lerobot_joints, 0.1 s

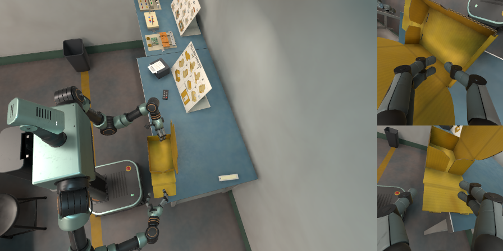R joints -22 42 100 110 -62 -28, 374 -235 853, 27 87 -41, 92 -12 36, 80, tips 0 -54 146, 12 44 147, -12 42 146. L joints 12 -4 110 33 -113 -55, 464 85 922, 5 -57 -82, -30 78 -56, 15, tips 0 17 146, 12 -15 147, -12 -15 147. Torso joints 734. Base. Camera 411 -397 2167, 18 38 -91, 96 -26 8
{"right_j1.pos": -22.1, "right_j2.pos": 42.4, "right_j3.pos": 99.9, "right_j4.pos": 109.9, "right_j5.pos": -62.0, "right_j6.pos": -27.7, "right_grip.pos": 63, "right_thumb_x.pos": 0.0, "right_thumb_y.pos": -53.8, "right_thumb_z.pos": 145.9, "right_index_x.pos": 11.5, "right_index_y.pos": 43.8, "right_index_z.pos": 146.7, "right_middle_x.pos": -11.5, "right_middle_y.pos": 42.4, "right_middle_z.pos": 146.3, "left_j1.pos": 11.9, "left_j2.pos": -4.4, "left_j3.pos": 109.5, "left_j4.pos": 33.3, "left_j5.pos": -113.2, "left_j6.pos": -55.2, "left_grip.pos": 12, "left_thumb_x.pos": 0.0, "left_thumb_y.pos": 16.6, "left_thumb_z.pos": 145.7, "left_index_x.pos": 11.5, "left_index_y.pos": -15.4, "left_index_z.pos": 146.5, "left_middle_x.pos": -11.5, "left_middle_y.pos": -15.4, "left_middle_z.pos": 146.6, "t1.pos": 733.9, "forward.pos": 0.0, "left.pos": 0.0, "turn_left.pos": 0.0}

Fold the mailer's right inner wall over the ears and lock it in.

{"right_j1.pos": -22.8, "right_j2.pos": 42.2, "right_j3.pos": 97.5, "right_j4.pos": 112.3, "right_j5.pos": -61.7, "right_j6.pos": -38.7, "right_grip.pos": 48, "right_thumb_x.pos": 0.0, "right_thumb_y.pos": -44.7, "right_thumb_z.pos": 145.3, "right_index_x.pos": 11.5, "right_index_y.pos": 31.8, "right_index_z.pos": 146.7, "right_middle_x.pos": -11.5, "right_middle_y.pos": 30.4, "right_middle_z.pos": 146.3, "left_j1.pos": 12.3, "left_j2.pos": -4.0, "left_j3.pos": 108.5, "left_j4.pos": 35.6, "left_j5.pos": -113.3, "left_j6.pos": -45.1, "left_grip.pos": 12, "left_thumb_x.pos": 0.0, "left_thumb_y.pos": 15.9, "left_thumb_z.pos": 145.8, "left_index_x.pos": 11.5, "left_index_y.pos": -15.5, "left_index_z.pos": 146.5, "left_middle_x.pos": -11.5, "left_middle_y.pos": -14.6, "left_middle_z.pos": 146.5, "t1.pos": 733.9, "forward.pos": -0.1, "left.pos": 0.1, "turn_left.pos": 0.0}
